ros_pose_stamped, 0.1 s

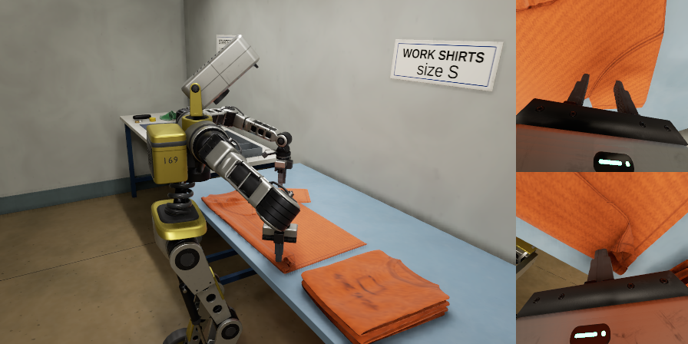R 242 -265 25, -1 0 -100, 86 -51 0, 0. L 477 220 81, 0 0 -100, 63 77 0, 45. Base. Camera -236 -1246 724, 35 87 -34, 93 -37 2
right_pose: {position: {x: 0.2422, y: -0.2650, z: 0.0247}, orientation: {x: -0.868, y: -0.496, z: 0.003, w: 0.001}}
right_gripper: {position: 0.0000}
left_pose: {position: {x: 0.4766, y: 0.2203, z: 0.0810}, orientation: {x: -0.336, y: -0.942, z: 0.001, w: 0.000}}
left_gripper: {position: 0.0454}
base: {forward: 0.0000, left: 0.0000, turn_left: 0.000}

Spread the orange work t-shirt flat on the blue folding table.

right_pose: {position: {x: 0.2534, y: -0.2720, z: 0.0246}, orientation: {x: -0.868, y: -0.496, z: 0.002, w: 0.001}}
right_gripper: {position: 0.0025}
left_pose: {position: {x: 0.4854, y: 0.2226, z: 0.0844}, orientation: {x: -0.352, y: -0.936, z: 0.001, w: 0.000}}
base: {forward: 0.0001, left: 0.0000, turn_left: 0.000}
